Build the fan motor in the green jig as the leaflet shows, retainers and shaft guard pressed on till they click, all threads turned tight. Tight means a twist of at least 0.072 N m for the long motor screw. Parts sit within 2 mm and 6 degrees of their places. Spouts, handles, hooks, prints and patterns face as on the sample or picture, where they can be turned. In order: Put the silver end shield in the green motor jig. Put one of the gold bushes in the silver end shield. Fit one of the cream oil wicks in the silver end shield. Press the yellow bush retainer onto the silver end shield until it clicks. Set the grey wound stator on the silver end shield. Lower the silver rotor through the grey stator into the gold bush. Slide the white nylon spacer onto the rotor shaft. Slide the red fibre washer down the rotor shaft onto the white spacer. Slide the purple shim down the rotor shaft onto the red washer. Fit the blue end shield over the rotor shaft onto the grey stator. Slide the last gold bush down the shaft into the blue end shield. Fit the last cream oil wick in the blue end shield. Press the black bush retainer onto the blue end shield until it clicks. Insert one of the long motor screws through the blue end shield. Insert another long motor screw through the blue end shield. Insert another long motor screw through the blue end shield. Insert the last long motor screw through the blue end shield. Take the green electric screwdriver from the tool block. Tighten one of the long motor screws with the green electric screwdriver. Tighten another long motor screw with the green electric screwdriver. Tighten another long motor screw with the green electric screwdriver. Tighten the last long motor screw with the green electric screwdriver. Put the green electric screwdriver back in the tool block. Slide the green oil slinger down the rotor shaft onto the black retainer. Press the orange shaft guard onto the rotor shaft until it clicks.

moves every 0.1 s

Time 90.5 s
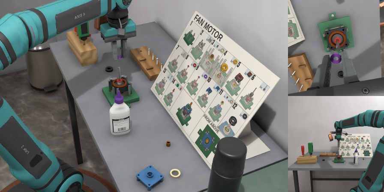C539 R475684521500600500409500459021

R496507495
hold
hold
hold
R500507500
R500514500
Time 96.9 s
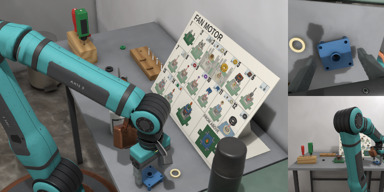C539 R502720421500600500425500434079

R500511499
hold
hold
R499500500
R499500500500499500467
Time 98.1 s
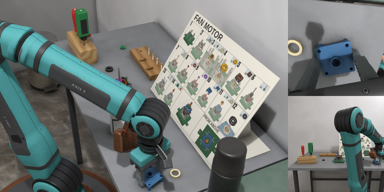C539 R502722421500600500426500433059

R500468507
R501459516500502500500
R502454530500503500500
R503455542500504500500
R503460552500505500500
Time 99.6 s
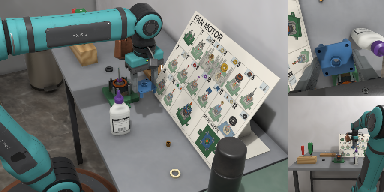C539 R498686482500600499414500449059

R469492558501505501500
R466494557501505501500
R463496557501505501500
R464499554501505500500
R466503548
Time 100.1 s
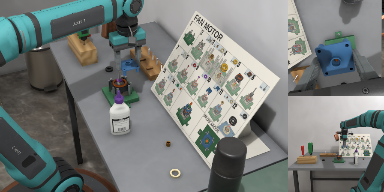C539 R483683510500600499410500457059

R473507536502502501500
R482511523
R490510512501501501500
hold
R498502501
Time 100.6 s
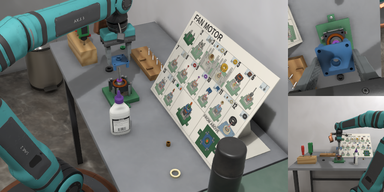C539 R475687521500600500409500459059

hold
hold
R500506499
R500512500
R500516500
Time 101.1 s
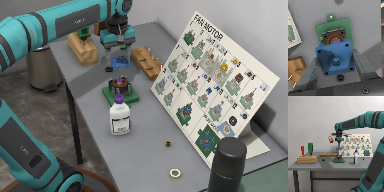C539 R475688521500600500409500459059

R499516500
R499513499
R499510499
hold
hold
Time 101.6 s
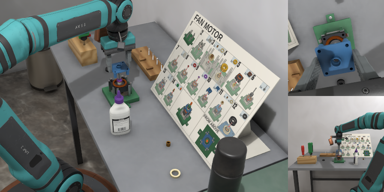C539 R475695521500600500409500459059

hold
hold
R499505499
R500512499
R500520499
R500524500
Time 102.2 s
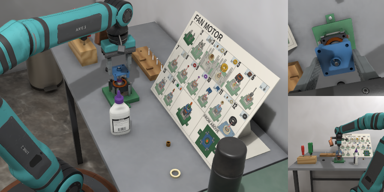C539 R475699521500600500409500459059

R499522500
R499517500
R499512499
R500509499
R500505499
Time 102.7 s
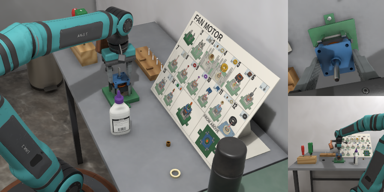C539 R475707521500600500409500459059

hold
hold
R499500499500500500510
hold
hold
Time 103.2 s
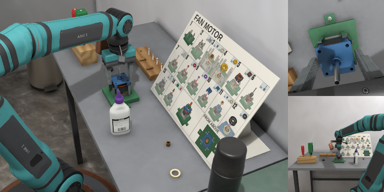C539 R475708521500600500409500459069

hold
hold
R499499500
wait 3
R499491499
R500482498
R505472491
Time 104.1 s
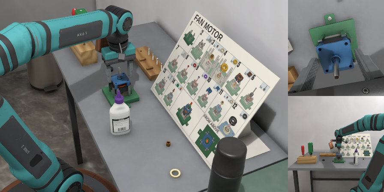C539 R475704520500600500409500459069

R512467482
R521469467
R529475456500500500464
R533483448
R535489445
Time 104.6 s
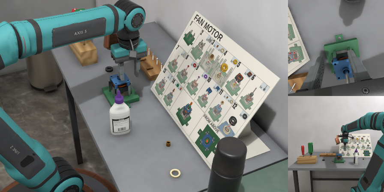C539 R486693504499600501409500459034

R536494444
R537498444
R538503444
R538508443
R537514443
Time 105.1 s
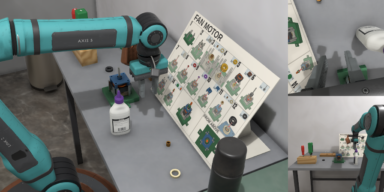C539 R503694480499600501409500459033

R536520444
R534528447
R532537452
R524543462
R516547474
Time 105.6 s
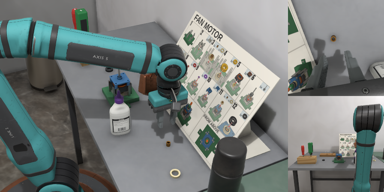C539 R515706461499600501409500459033

R508541486
R503532494
R500518498
hold
R499502500
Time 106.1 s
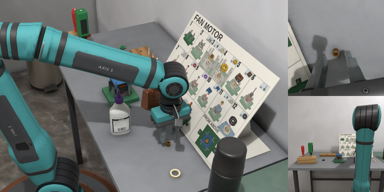C539 R517719457500600500409500459033

hold
hold
R500505499
R500510498
R500513498
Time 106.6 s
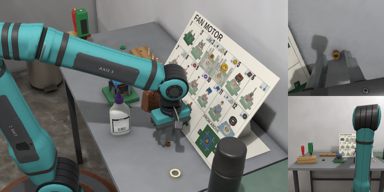C539 R518721457500600500409500459033

R499511499
R499506500
hold
hold
R499499499500500500467
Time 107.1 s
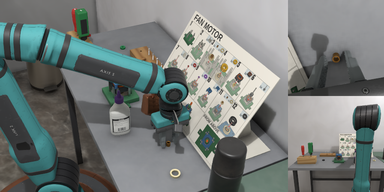C539 R518724457500600500409500459033

hold
hold
hold
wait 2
R499493503
R499485507
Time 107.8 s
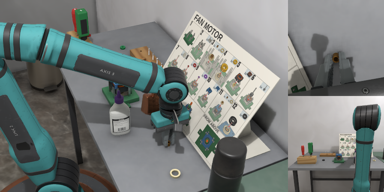C539 R517723457500600500409500459013

R497476518
R495471530
R493467542
R491466550
R488465554
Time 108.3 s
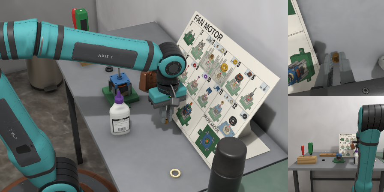C539 R515710473500600499409500459013

R484466556
R480467555
R475468553
R470469551
R465469548
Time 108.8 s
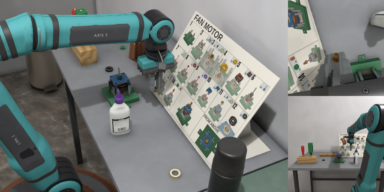C539 R505696497500600499409500459013

R459470545
R455472541
R451474538
R449477535
R451483530
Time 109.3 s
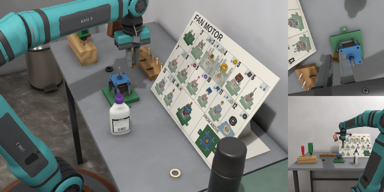C539 R488685513500600499409500459013

R457489524
R469498516
R481505509
R491507504
hold
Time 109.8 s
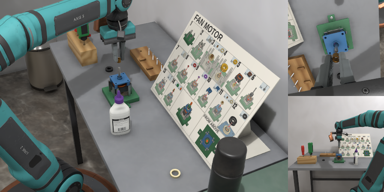C539 R475685520500600500409500459013

hold
hold
hold
R499505500
R499510500
R499513500
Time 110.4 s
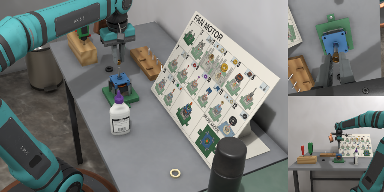C539 R475687521500600500409500459013

R499512500
R499510499
R499509499
hold
hold
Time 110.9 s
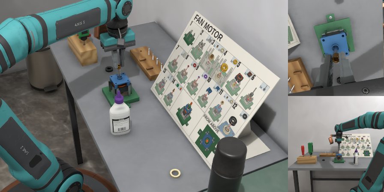C539 R475692521500600500409500459013

hold
hold
R500505499
R500511499
R500518500
R500522500
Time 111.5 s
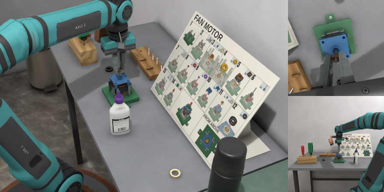C539 R475695521500600500409500459013

R500520500
R500516499
R499511499
R499508499
R499505500
